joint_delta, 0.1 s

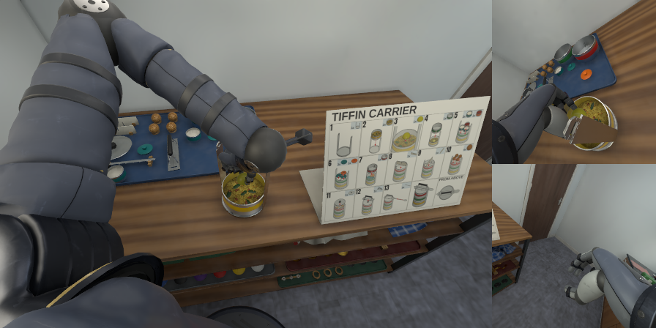R joints -42 48 113 129 86 -101 21, 208 -549 323, 35 -1 -94, 80 -52 30, 26, tips 15 26 124, 24 67 125, 6 67 125, -10 40 66, -21 39 59. L joints 114 38 -123 134 72 -97 150, 414 214 107, 1 0 -100, -55 -83 -1, 11, tips 15 -29 125, 15 -67 126, 6 -44 67, -10 -42 59, -21 -41 54. Torso joints 624. Head 30 49. Camera 118 39 543, 57 33 -75, 50 -87 0

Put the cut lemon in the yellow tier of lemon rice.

R500499500500500500500500t500500500i500499500m500500501r500500500l500500500 L471487476492464515523489t501492498i501508499m500500500r500500500l501501501
